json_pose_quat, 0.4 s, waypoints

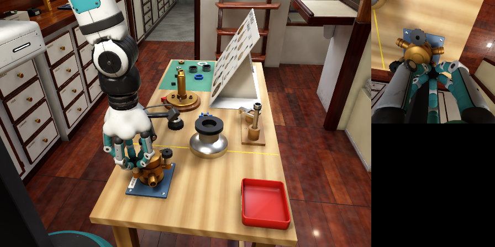R 444 56 102, 0 0 -100, -61 -79 0, 21, tips 0 -20 145, 19 -5 145, 10 16 145, -10 14 144, -17 -6 144. Base. Camera 685 -391 529, -20 80 -56, 97 23 -2
{"arm": {"position": [0.444, 0.056, 0.102], "rotation": [0.000, 0.946, -0.324, 0.000], "gripper": 0.021, "thumb": [0.000, -0.020, 0.145], "index": [0.019, -0.005, 0.145], "middle": [0.010, 0.016, 0.145], "ring": [-0.010, 0.014, 0.144], "little": [-0.017, -0.006, 0.144]}, "base": [0.000, 0.000, 0.000]}

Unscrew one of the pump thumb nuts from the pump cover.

{"arm": {"position": [0.444, 0.057, 0.103], "rotation": [0.001, 0.995, 0.096, 0.000], "gripper": 0.006, "thumb": [0.000, -0.010, 0.140], "index": [0.004, -0.002, 0.137], "middle": [0.003, 0.003, 0.137], "ring": [-0.003, 0.004, 0.137], "little": [-0.005, -0.002, 0.137]}}
